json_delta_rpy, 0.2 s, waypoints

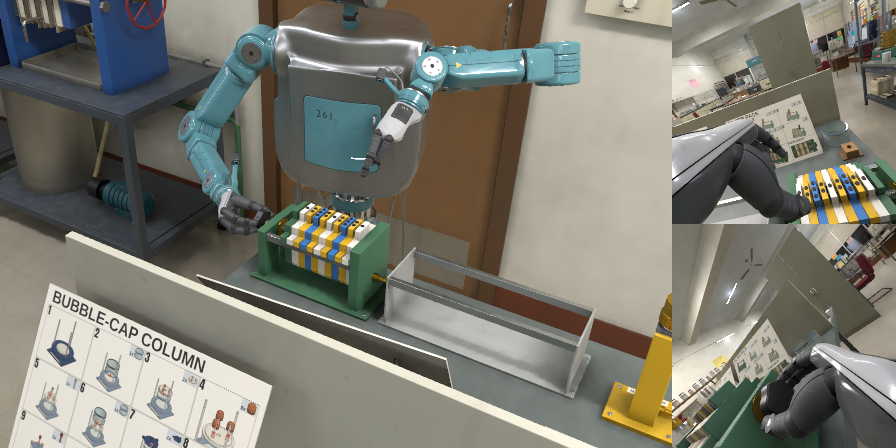R 486 -91 103, 26 97 1, 97 -26 3, 45, tips 13 15 124, 21 74 125, 4 75 125. L 504 154 289, 18 -37 -91, -98 -4 -17, 42, tips 15 -8 124, 15 -85 126, 6 -43 74. Base. Camera 1773 429 961, -82 -22 -53, -27 96 2

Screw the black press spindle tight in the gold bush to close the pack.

{"right": {"position": {"x": 1.3, "y": -0.1, "z": 0.0}, "rotation": {"roll": 8.3, "pitch": 28.2, "yaw": 2.6}, "grip": 0.31, "thumb": {"thumb_x": 3.6, "thumb_y": 21.4, "thumb_z": -3.1}, "index": {"index_x": -0.4, "index_y": -11.2, "index_z": -2.1}, "middle": {"middle_x": 0.5, "middle_y": -6.5, "middle_z": -1.1}}, "left": {"position": {"x": 0.3, "y": 0.5, "z": -0.5}, "thumb": {"thumb_x": 0.2, "thumb_y": 0.4, "thumb_z": 0.0}, "middle": {"middle_x": -0.2, "middle_y": -0.2, "middle_z": -0.8}}}
